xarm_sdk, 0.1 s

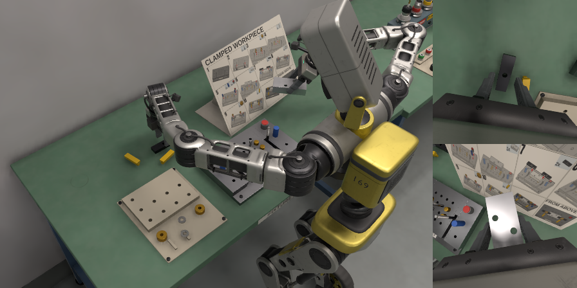R 389 -210 142, 40 30 -87, 60 -80 0, 56. L 589 238 41, 0 0 -100, -99 11 0, 43. Base. Camera -303 875 1185, 48 -48 -74, -71 -71 1
right.set_servo_cartesian([389.3, -210.2, 142.2, 179.9, -30.0, 37.0])
right.set_gripper_position(432)
left.set_servo_cartesian([589.2, 238.2, 41.0, 179.9, -0.2, -96.0])
left.set_gripper_position(332)
base.move(0.0, 0.0, 0.0)

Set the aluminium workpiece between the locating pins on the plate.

right.set_servo_cartesian([378.6, -157.6, 145.3, 180.1, -29.9, 45.9])
right.set_gripper_position(355)
left.set_servo_cartesian([590.0, 238.2, 39.0, 180.2, -0.1, -96.0])
base.move(-0.1, 0.0, 0.0)
